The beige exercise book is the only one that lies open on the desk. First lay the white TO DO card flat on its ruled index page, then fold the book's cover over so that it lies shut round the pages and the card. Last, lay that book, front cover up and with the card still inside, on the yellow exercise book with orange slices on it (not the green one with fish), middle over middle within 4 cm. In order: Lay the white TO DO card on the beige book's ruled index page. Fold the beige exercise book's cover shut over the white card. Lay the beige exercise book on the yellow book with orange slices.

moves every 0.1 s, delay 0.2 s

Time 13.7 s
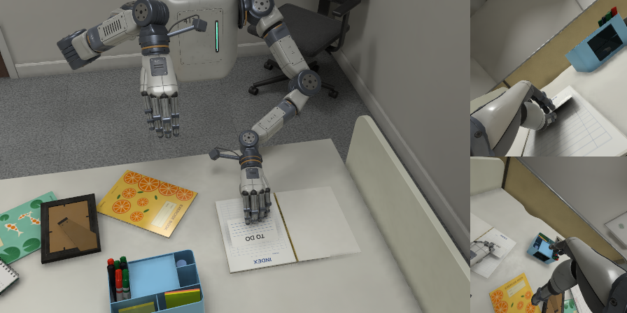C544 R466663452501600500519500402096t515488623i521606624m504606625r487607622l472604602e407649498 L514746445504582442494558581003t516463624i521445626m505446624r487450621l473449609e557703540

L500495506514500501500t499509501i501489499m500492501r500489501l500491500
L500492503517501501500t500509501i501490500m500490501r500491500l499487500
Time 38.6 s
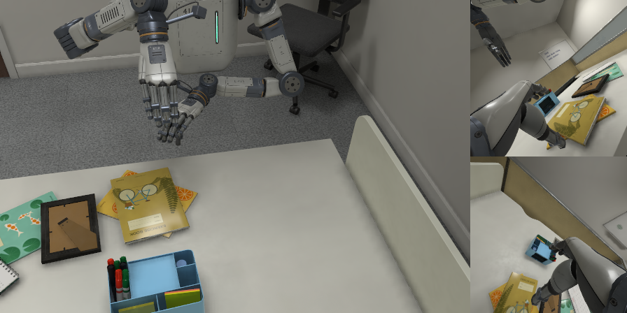C544 R466656452501600500519500402096t515488623i521606624m504606625r487607622l472604602e407642498 L457724500469570435529572563096t515512623i521396624m504394625r487395622l473400605e547711555

hold
hold
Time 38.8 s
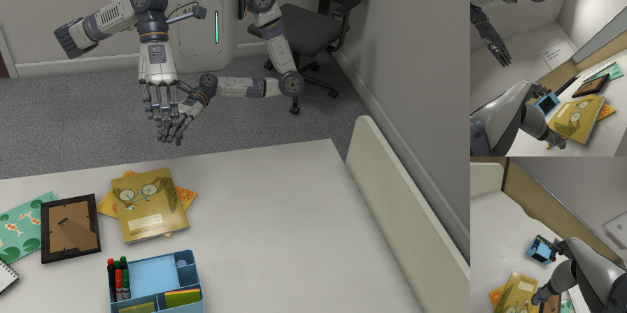C544 R466656452501600500519500402096t515488623i521606624m504606625r487607622l472604602e407642498 L457724500469570435529572564096t515512623i521394624m504394625r487393622l472396602e547711555

hold
hold
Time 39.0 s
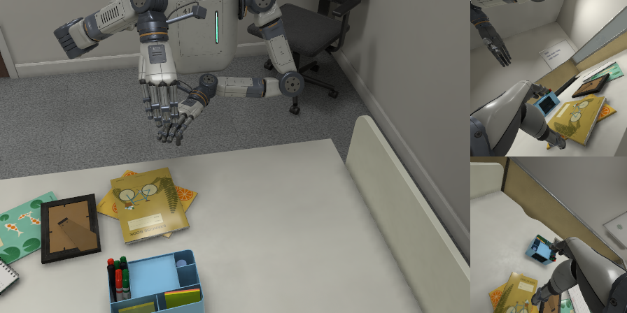C544 R466656452501600500519500402096t515488623i521606624m504606625r487607622l472604602e407642498 L457724500470570435529572564096t515512623i521394624m504394625r487393622l472396602e547711555

hold
hold
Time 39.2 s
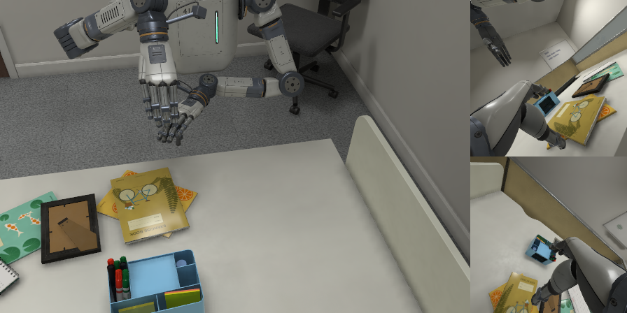C544 R466656452501600500519500402096t515488623i521606624m504606625r487607622l472604602e407642498 L457724500470570435529572564096t515512623i521394624m504394625r487393622l472395602e547711555

hold
hold
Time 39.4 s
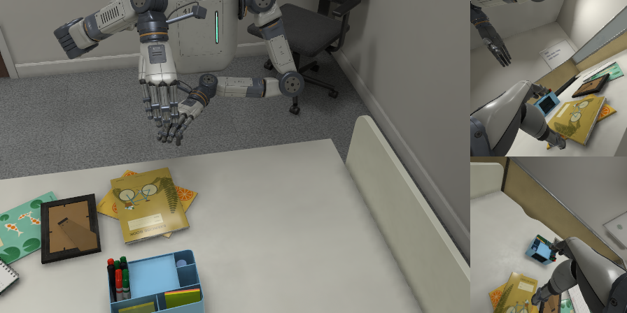C544 R466656452501600500519500402096t515488623i521606624m504606625r487607622l472604602e407642498 L457724500470570435529571564096t515512623i521394624m504394625r487393622l472395602e547711555

hold
hold
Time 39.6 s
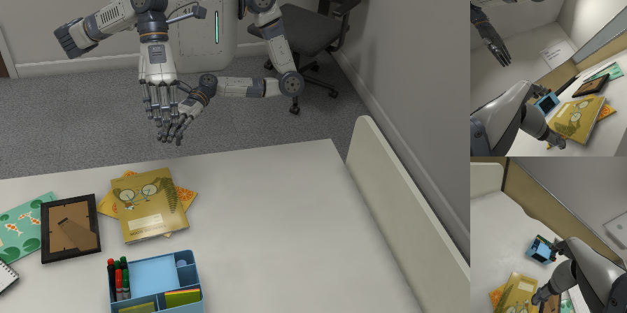C544 R466656452501600500519500402096t515488623i521606624m504606625r487607622l472604602e407642498 L457724500470570435529571564096t515512623i521394624m504394625r487393622l472395602e547711555

done
